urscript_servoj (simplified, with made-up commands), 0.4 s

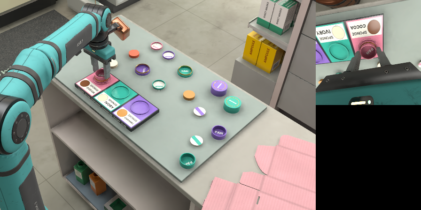R joints -24 -2 106 0 76 25, 576 233 62, 0 -1 -100, 0 100 -1, 46. Base. Camera -144 -603 1014, 55 44 -72, 64 -77 2
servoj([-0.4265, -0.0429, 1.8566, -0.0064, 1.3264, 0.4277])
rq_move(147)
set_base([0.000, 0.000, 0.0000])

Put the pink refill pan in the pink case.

servoj([-0.4227, -0.0431, 1.8648, 0.0015, 1.3159, 0.4220])
rq_move(112)
